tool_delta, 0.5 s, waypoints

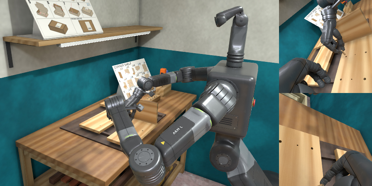R -38 601 1233, 0 100 0, -86 0 -50, 0, tips 16 38 124, 17 56 125, 6 45 63, -11 43 56, -22 42 51. L -82 525 1014, -3 97 25, 9 25 -96, 38, tips 15 -21 125, 24 -74 125, 6 -73 125, -10 -40 66, -21 -39 59. Base. Camera 689, 1 34 94, 100 -3 0

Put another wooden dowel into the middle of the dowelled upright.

R498499506499495500501t502511496i502489496m500499500r500499500l501499500 L500499500500500500501t500501500i500499500m500500500r500499499l500500500 B500500500
